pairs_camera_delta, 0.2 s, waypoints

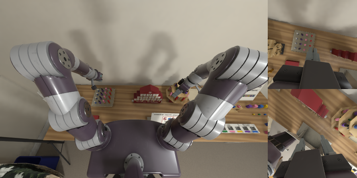R 310 30 650, -24 54 81, 70 -48 53, 56. L -272 -75 717, 1 14 99, 100 0 -1, 4. Base. Head 0 57. Camera 936, 0 -54 -84

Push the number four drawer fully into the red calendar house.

R: position x=+15 y=+51 z=+5 rotation rx=-6.6 ry=-8.4 rz=-12.0 | L: position x=+0 y=+0 z=+0 grip=+3 | base forward=+0 left=+0 turn_left=+0.0
